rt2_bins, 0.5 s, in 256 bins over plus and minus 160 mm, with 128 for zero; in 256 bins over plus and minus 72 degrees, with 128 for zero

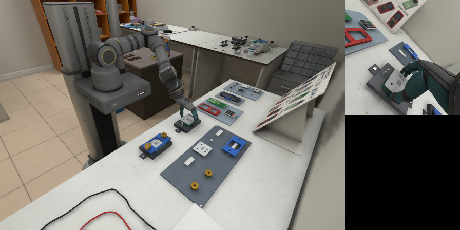R 471 138 833, 3 4 -100, 100 0 3, 54, tips 13 6 104, 20 73 106, 5 73 105. Base. Camera 830 -397 1315, -52 62 -59, 74 67 4

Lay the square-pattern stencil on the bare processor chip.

0 128 128 125 128 128 128 93 128 128 128 128 128 128 128 128 128 128 128 128
